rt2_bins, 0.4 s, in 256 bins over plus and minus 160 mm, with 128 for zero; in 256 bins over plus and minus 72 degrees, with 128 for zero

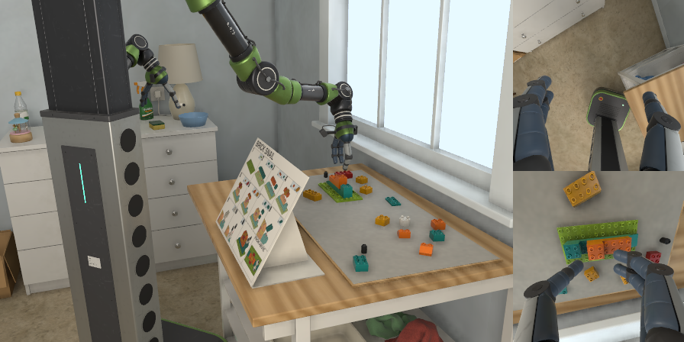R 514 -513 125, 8 8 -99, 77 63 11, 43, tips 0 -31 145, 12 29 147, -12 29 147. L 476 220 305, 19 10 -98, 19 -98 -6, 126, tips 0 75 145, 12 -74 147, -12 -74 147. Base. Camera -1102 -1009 634, 85 44 -30, 45 -89 -4

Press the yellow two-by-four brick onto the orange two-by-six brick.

0 87 172 104 125 131 154 96 128 118 128 128 138 128 128 138 128 128 128 128 128 128 128 0 128 128 128 128 128 128 128 128 128 128 128 128
